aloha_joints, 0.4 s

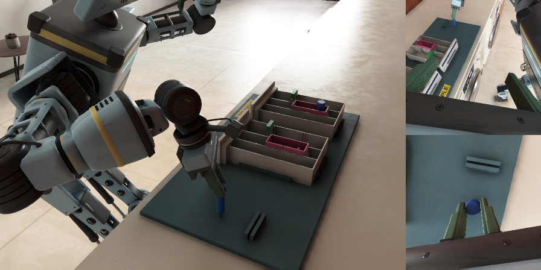R joints 144 86 -101 116 -91 86 31, 457 -457 98, 35 0 -94, -2 -100 -1, 22. L joints 112 36 -31 110 -58 87 -21, 374 90 341, -7 -84 -54, -95 21 -21, 110. Torso joints 407. Base. Camera 487 -1032 593, -9 84 -54, 100 8 -3
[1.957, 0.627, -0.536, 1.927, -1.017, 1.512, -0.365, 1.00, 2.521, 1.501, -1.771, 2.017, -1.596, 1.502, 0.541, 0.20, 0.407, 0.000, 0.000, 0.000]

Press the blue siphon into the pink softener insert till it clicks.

[1.957, 0.627, -0.535, 1.925, -1.017, 1.513, -0.367, 1.00, 2.565, 1.333, -1.713, 1.911, -1.526, 1.584, 0.599, 0.12, 0.407, 0.000, 0.000, 0.000]
